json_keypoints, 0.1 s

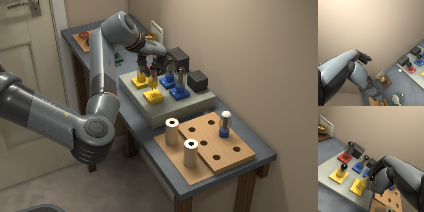R 563 -71 142, 4 2 -100, 99 12 4, 19, tips 16 30 123, 25 66 125, 6 64 125, -14 43 56. L 576 230 398, 0 0 -100, -100 0 0, 96, tips 17 13 122, 29 -106 123, 6 -107 125, -18 -107 121. Camera 171 -1111 898, 29 72 -63, 93 -37 0
{"right": {"points": [558.8, -73.4, 261.6, 544.2, -72.9, 140.9, 582.4, -68.2, 142.5], "thumb": [16.0, 30.1, 123.4], "index": [25.3, 66.2, 124.8], "middle": [5.6, 64.1, 124.6], "ring": [-13.6, 43.3, 56.1]}, "left": {"points": [575.7, 230.3, 518.3, 517.7, 230.4, 398.3, 633.7, 230.4, 398.3], "thumb": [16.9, 12.6, 122.0], "index": [29.1, -106.0, 123.5], "middle": [5.6, -106.9, 124.6], "ring": [-18.0, -107.0, 121.0]}}

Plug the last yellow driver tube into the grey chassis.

{"right": {"points": [559.5, -72.7, 251.4, 552.2, -71.1, 131.1, 575.5, -68.2, 132.0], "thumb": [19.2, 55.4, 114.6], "index": [24.2, 52.0, 120.6], "middle": [5.6, 51.9, 119.4], "ring": [-13.4, 43.3, 56.1]}, "left": {"points": [575.8, 230.0, 518.3, 517.7, 230.1, 398.3, 633.7, 230.1, 398.2]}}
